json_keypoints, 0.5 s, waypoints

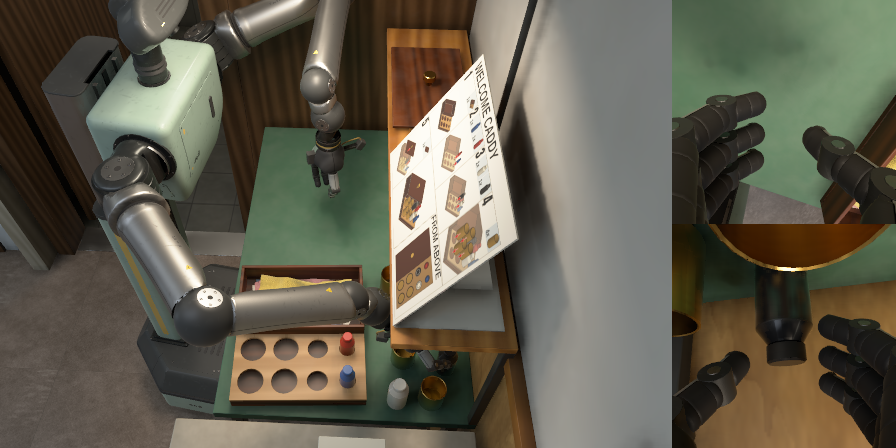R 751 -292 896, 73 8 -68, -9 100 1, 47, tips 0 -33 145, 23 31 146, 0 32 146, -23 32 146. L 414 65 972, 0 0 -100, 50 -87 0, 26, tips 0 22 145, 23 -21 147, 0 -21 147, -23 -21 146. Base. Camera 632 -901 2065, -13 61 -78, 98 20 0
{"right": {"points": [664.2, -300.7, 978.2, 754.4, -325.2, 895.7, 748.0, -258.0, 896.4], "thumb": [0.0, -33.3, 144.7], "index": [23.0, 31.5, 146.4], "middle": [0.0, 31.9, 146.5], "ring": [-23.0, 32.1, 146.5]}, "left": {"points": [413.7, 65.7, 1092.3, 425.1, 45.6, 972.4, 402.3, 85.2, 972.3], "thumb": [0.0, 22.3, 144.9], "index": [23.0, -21.0, 146.6], "middle": [0.0, -21.1, 146.5], "ring": [-23.0, -21.0, 146.5]}, "base": [0.0, 0.0, 0.000]}

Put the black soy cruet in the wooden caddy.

{"right": {"points": [669.4, -300.1, 972.9, 759.7, -324.8, 890.5, 753.4, -257.4, 891.2], "thumb": [0.0, -33.6, 144.6], "index": [23.0, 31.6, 146.4], "middle": [0.0, 32.2, 146.3], "ring": [-23.0, 32.2, 146.7]}, "left": {"points": [413.6, 65.9, 1092.4, 425.0, 45.6, 972.4, 402.1, 85.5, 972.3], "thumb": [0.0, 22.6, 144.9], "index": [23.0, -20.9, 146.9], "middle": [0.0, -21.4, 146.6], "ring": [-23.0, -21.1, 146.4]}}
